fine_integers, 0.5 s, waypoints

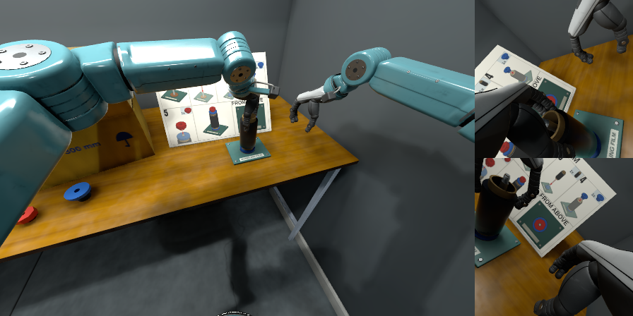R 698 -152 102, 0 0 -100, 84 54 0, 50, tips 15 14 125, 21 79 125, 4 80 126. L 653 23 124, 2 2 -100, -98 19 -1, 54, tips 15 -11 124, 21 -80 125, 4 -80 125. Base. Camera 203 10 393, 71 8 -69, 12 -99 0
69827,-15186,10180,-14980,-27570,-30,5035,1463,1413,12478,2087,7928,12546,433,7969,12551,65344,2311,12387,-19857,24043,16,5399,1526,-1107,12441,2140,-8025,12527,375,-7987,12549,0,0,0

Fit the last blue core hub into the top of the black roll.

69861,-15165,10217,-14981,-27571,-31,5030,1480,1337,12450,2083,7967,12545,439,7982,12482,64363,4387,16776,-19941,23915,143,8145,1521,197,12449,2146,-9483,12533,370,-9490,12551,6,-2,0
